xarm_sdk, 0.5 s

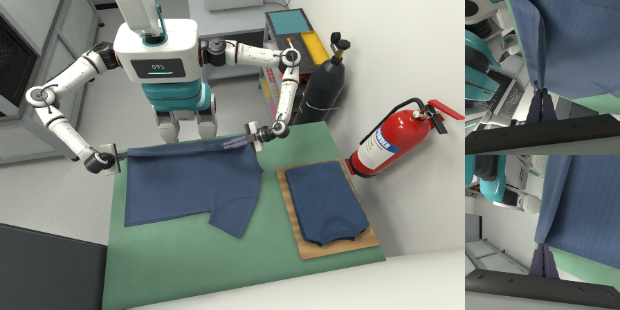R 373 -242 866, -57 -8 -82, 81 11 -57, 2. L 377 268 940, -4 -87 -50, 84 24 -48, 4. Base. Camera 898 296 1823, -47 0 -88, 2 100 -2
right.set_servo_cartesian([373.2, -242.5, 866.0, -145.2, 0.2, 97.7])
right.set_gripper_position(16)
left.set_servo_cartesian([377.0, 267.8, 940.1, -136.0, 45.9, 140.9])
left.set_gripper_position(24)
base.move(0.0, 0.0, 0.0)

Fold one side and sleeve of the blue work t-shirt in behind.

right.set_servo_cartesian([383.6, -240.6, 854.2, -139.8, -0.1, 97.6])
right.set_gripper_position(12)
left.set_servo_cartesian([413.1, 273.0, 905.7, -130.1, 38.4, 147.9])
left.set_gripper_position(33)
base.move(0.1, 0.0, 0.0)
